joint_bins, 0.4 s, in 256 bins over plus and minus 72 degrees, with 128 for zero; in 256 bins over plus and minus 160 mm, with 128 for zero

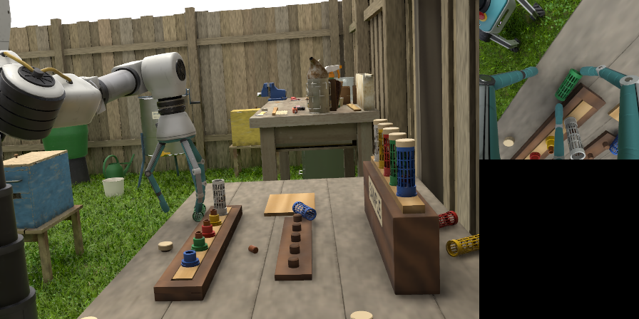R joints 53 19 -81 110 50 -96 74, 464 56 834, 8 2 -100, 97 21 9, 85, tips 0 -49 200, 42 24 200, -42 24 200. Torso joints 427. Base. Camera 844 -1109 1119, -21 96 -16, 98 20 -7

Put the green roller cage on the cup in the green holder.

127 128 127 127 127 129 128 92 128 138 128 120 123 128 136 123 128 128 128 128 128
